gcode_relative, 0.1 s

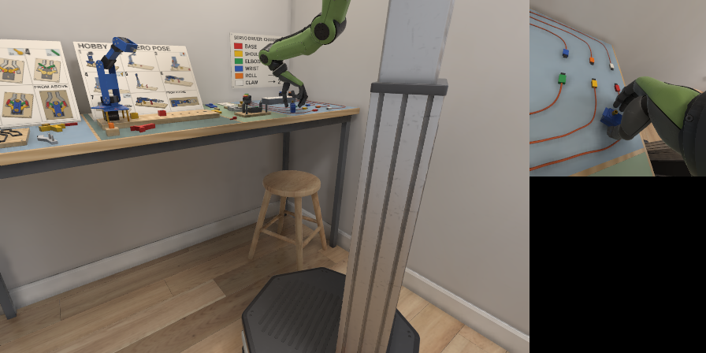R 366 -479 833, 0 0 -100, -84 -54 0, 40, tips 15 19 124, 23 75 125, 6 74 125, -10 40 66. Base. Camera -158 652 990, 47 -80 -37, -86 -51 0

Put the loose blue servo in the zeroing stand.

G91 G1 X0.0 Y0.0 Z0.0 A0.0 B0.0 C0.0 S30.7
M100 (index) 0.0 -1.0 0.0
M100 (middle) 0.0 -1.0 0.0
